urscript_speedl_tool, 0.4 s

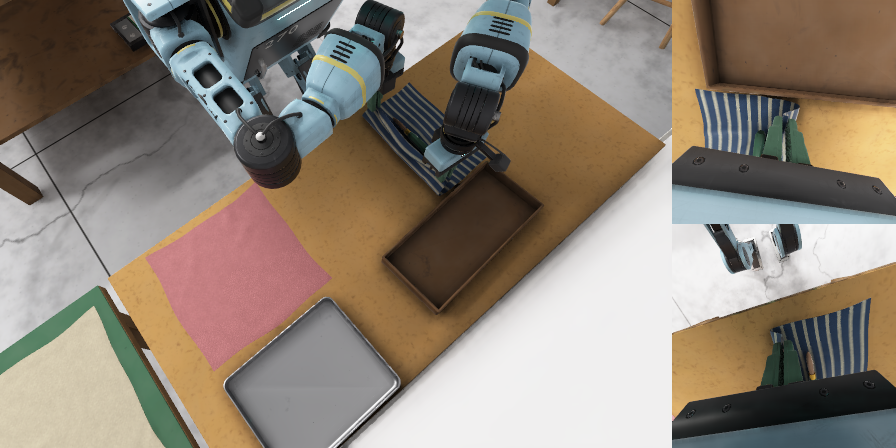R 54 744 613, 0 100 -1, 81 1 58, 3. L 192 744 428, 0 100 1, -82 0 -58, 7. Base. Camera 796, -4 92 39, 100 4 0

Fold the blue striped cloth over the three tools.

speedl(in_tool([-0.002, 0.078, 0.042, 0.01, 0.00, 0.00]), a=5) # right
rq_move(228) # right
speedl(in_tool([0.000, -0.077, 0.043, 0.00, 0.00, 0.00]), a=5) # left
rq_move(163) # left
set_base([0.000, 0.000, 0.000])
